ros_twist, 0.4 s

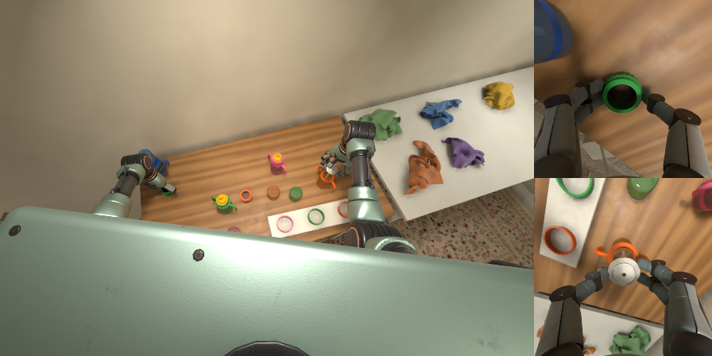R 520 -204 147, 0 4 -100, 64 77 3, 36, tips 0 -27 145, 12 27 146, -12 27 146. L 398 493 20, 0 0 -100, -27 -96 0, 48, tips 0 32 145, 12 -33 146, -12 -32 146. Base. Camera 114 9 874, 42 5 -91, 12 -99 0

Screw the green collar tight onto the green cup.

right_twist: {linear: {x: -0.001, y: 0.003, z: -0.064}, angular: {x: -0.05, y: 0.01, z: 0.00}}
right_gripper: {position: 0.022}
right_thumb: {thumb_x: 0.000, thumb_y: 0.000, thumb_z: 0.000}
right_index: {index_x: 0.000, index_y: 0.000, index_z: 0.000}
right_middle: {middle_x: 0.000, middle_y: 0.000, middle_z: 0.000}
left_twist: {linear: {x: 0.000, y: 0.000, z: 0.000}, angular: {x: 0.00, y: 0.00, z: 0.00}}
left_gripper: {position: 0.033}
left_thumb: {thumb_x: 0.000, thumb_y: 0.000, thumb_z: 0.000}
left_index: {index_x: 0.000, index_y: 0.000, index_z: 0.000}
left_middle: {middle_x: 0.000, middle_y: 0.000, middle_z: 0.000}
cmd_vel: {linear: {x: 0.000, y: 0.000}, angular: {z: 0.000}}
